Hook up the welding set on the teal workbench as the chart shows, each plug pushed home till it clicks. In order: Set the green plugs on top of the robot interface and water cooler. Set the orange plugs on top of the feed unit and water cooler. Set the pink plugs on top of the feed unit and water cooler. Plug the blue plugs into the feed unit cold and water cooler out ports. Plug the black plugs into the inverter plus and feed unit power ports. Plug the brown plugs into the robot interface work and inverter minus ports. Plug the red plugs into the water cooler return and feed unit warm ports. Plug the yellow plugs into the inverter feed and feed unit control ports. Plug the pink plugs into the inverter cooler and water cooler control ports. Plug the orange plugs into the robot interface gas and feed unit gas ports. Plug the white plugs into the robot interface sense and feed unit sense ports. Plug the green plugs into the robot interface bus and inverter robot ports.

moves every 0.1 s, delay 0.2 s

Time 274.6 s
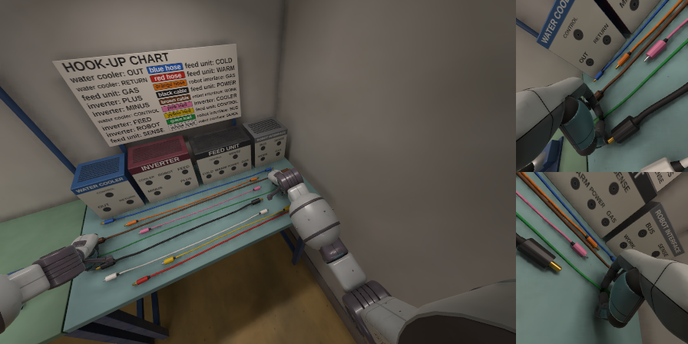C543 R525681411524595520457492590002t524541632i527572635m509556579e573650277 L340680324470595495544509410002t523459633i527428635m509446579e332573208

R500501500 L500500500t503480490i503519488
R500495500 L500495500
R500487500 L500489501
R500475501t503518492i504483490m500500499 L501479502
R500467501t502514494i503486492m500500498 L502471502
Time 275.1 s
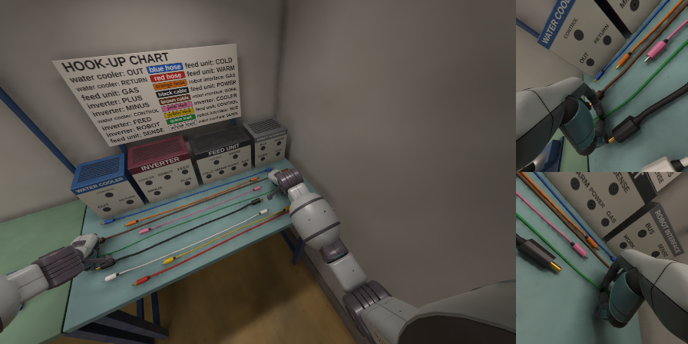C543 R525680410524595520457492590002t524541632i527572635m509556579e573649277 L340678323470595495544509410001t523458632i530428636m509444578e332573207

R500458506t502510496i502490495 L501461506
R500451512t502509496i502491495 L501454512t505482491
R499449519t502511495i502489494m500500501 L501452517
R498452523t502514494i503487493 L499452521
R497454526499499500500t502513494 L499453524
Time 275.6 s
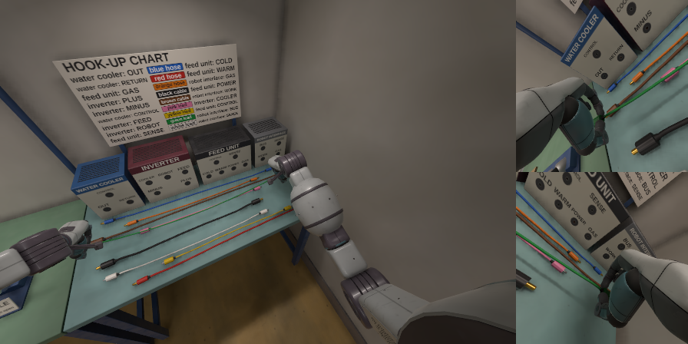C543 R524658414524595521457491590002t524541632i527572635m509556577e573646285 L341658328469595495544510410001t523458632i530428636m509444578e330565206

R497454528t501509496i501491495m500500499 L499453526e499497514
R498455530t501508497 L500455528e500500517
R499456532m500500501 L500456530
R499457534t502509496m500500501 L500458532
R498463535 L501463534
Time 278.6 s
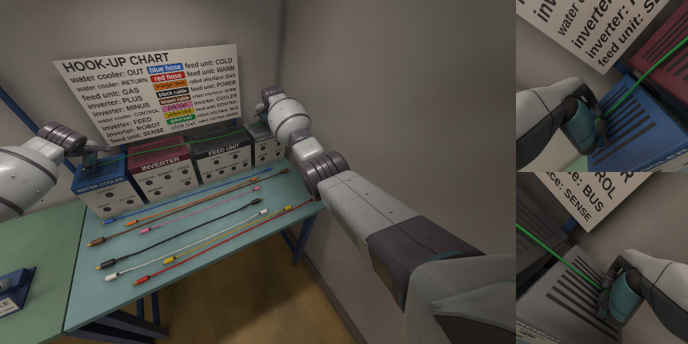C543 R510629484524595520456492589002t524541632i527572635m509556578e544589344 L326627394469595495544510411002t526459633i527428635m509444578e344581258

Rt500500499i500499500 Lt501500500i500501500
Rt500499500i500501500 L500500501t501501500i500499500
Lt500501500
Rt501500500i500501500 Li500499499
R500501501t501499500i500501500 Lt500501500
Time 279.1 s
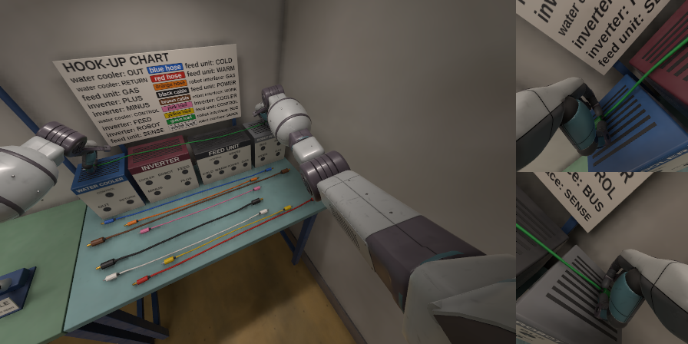C543 R510629484524595520456492589004t524540633i527573635m509556578e544589344 L326627395469595495544510411005t526461633i527427636m509444578e344581258

Rt500495500i499505500m500500501 Lt500505500i499495500m500500501
Rt500493501i499509500m500499506 Lt499507501i498492500m500501506
Rt500494501i499509500m500499507 Lt499505500m500500507
Rt500495501i499504500m500500507 Lt499503500i500497500m500500507
Ri500499500m500500507 L500500500m500500507
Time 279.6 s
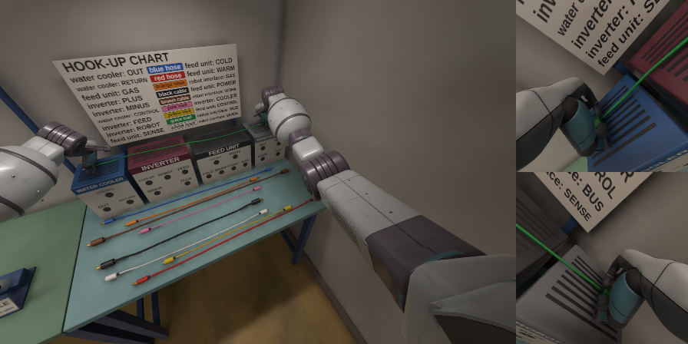C543 R510629484524595520456492589013t524535633i526581635m509555582e544589344 L326627394469595495544510411013t525466634i526420635m509445582e344581258

Rm500500506 Lt499499500i500501500m500501506
R500500500m500499505 L500499500t500498500m500501505
Rt501499501 Lt500497500
R500499500t501500501 L500498500t500498500
R500498500 L500497500
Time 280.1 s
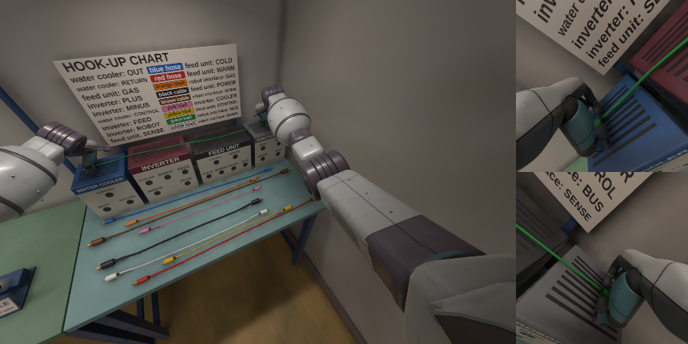C543 R510629484524595520456492590015t524532633i526581635m509554592e544589344 L326626394469595495544510411013t524466633i526419635m509446592e344581258

R500494500t500501500 L500495500
R500487500t500502500 L500491500
R501479497t500503500 L502485497
R503474493 L504480493
R508478481t499501499 L509483481
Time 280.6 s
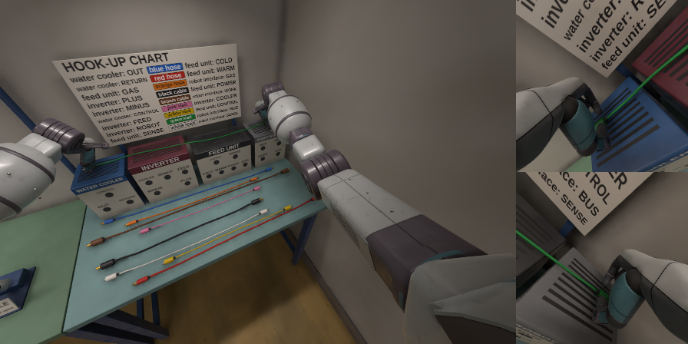C543 R510625484524595520456492589014t525533634i526581635m509554592e544588344 L327623394469595495544510411012t524465633i526419635m509446593e344580258

R513488464t500502499i501497499 L517491465
R516498452t499500500i500499500 L523498454t500501500e483492462
R516499449t500501500 L525498451t500498499i500503499m500500499e484488461
R514498449499501500500t500505498i500495498m500500499 L525498452t500499500i500501500m499500500
R512500449t500501500i500499500m500500501 L524500453t500499500i500502500
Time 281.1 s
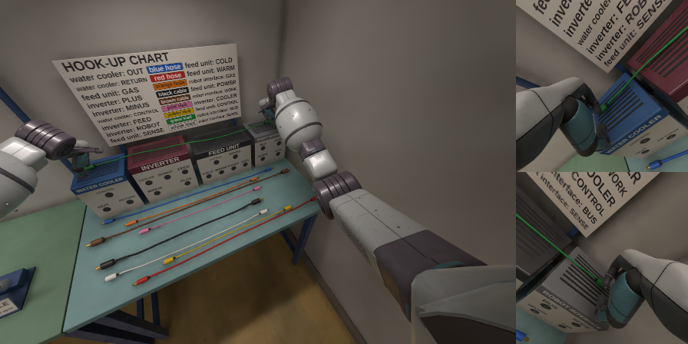C543 R515617470524595521456492589010t524536633i526580635m509554592e554602337 L333617381469595496544510411012t524465633i526419635m509446593e338577246

R507514452t500502501i500497501 L521513457t500494498i501505498m500500498
R500528459t500502501i500497501 L517527466t500498500i500501500m500500501
R495540467498501500500t500503500i501496500 L513540476t500497499i500503499m501500500
R491547474t500504500 L510546484t501493498i501507498m500500497
R486548479499501500500t500501500m500500499 L508548488t500502501i500499501m500500501e502509494
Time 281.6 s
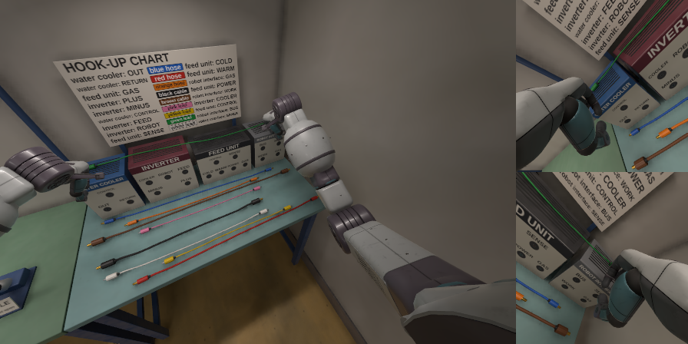C543 R519624442523595521456491590004t524539633i527575635m509554593e566621322 L346624357469595496544511411005t524460632i526423634m508446592e332572228

R483548481t501506497i501493497m500500497 L506548491t499503502
R482548482500501499500t500501500i500499501m499500500 L504547493
R482548485500501499500t500503499i500498499m499500500 L503547496
R482545492t499499501i499503501m500500501 L499543503
R484538501i499502501 L493534514
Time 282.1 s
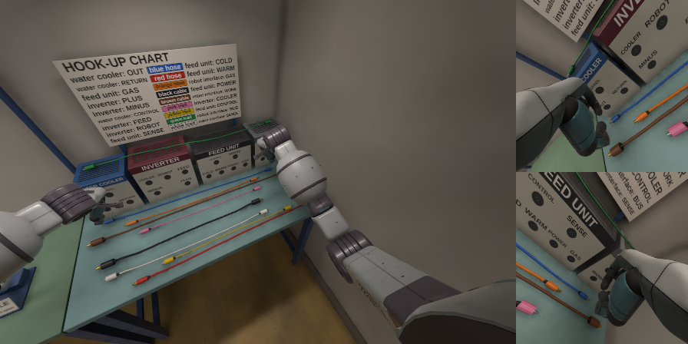C543 R511650431524595520458492590000t525544632i528571635m508554592e566634307 L349650351469595495544509411006t524461633i527423635m509446593e334578224

R487529506t500499501 L491524520
R492521506 L492516518e506509514
R496512504 L494509512
hold
hold
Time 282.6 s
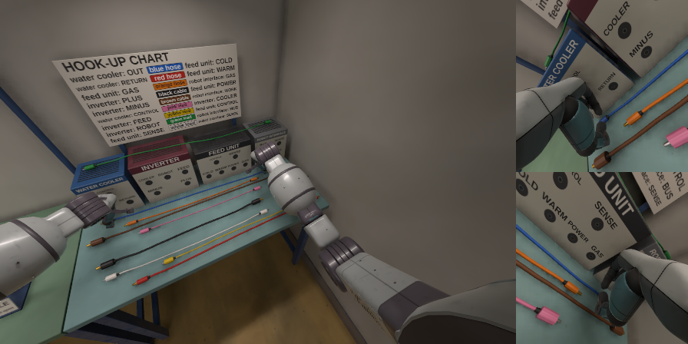C543 R505666431525595519458493591000t524543633i527573635m509554592e560638303 L346664357469595494544509411006t524461633i527422635m509446593e338587229

R500499500
hold
hold
hold
L501500500
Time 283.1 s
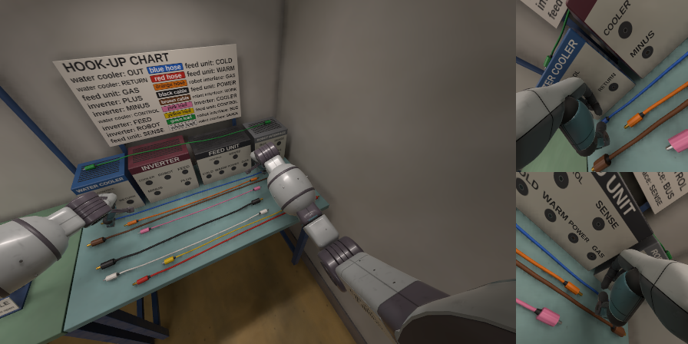C543 R504667432525595519458492591000t524543633i527573635m509554592e559638303 L345665359469595495544510411006t524461633i527422635m509446593e338588230

hold
hold
hold
R499510501500499501500 L500509500t500495500i500503500
R498519502500497501500 L500518500500501499500t501496499i500502499
R499526501 L500525500t501490496i501508497m500500497
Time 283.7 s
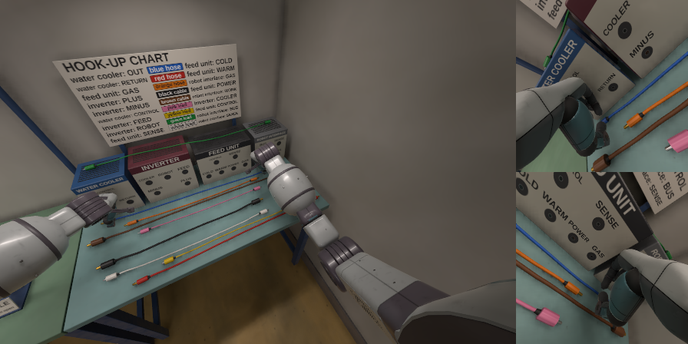C543 R504667432525595519458492591000t524543633i527573635m509554592e559638303 L346665359469595495544510411006t524461633i527422635m509446593e338588231

R500524501501498500500 L500524501t500499500i500502500m500499500
R500521500 L501521500t500498499i500503499m500500499
R500515500 L500516499t501493497i501508497m500500497
R499509500500500501500 L500510500t500501500i500500501m500500501
R500507500t500499500i500502500 L500507500t500500501i500500501m500500501
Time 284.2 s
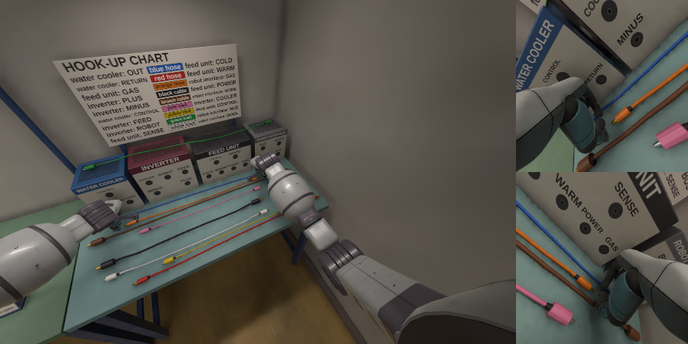C543 R503678432523595520455492589000t524543633i527573635m509554592e560639301 L346675359470595495543509410000t524454632i527428634m509446592e341593231

Rt500495500i499505500 Lt500504501i500497501
R500503500 L500501500t500505502i499495501m500500501
Rt501494501 Lt500507502i499493502
Lt500507501i499494501
Rt501495502 Lt500505501
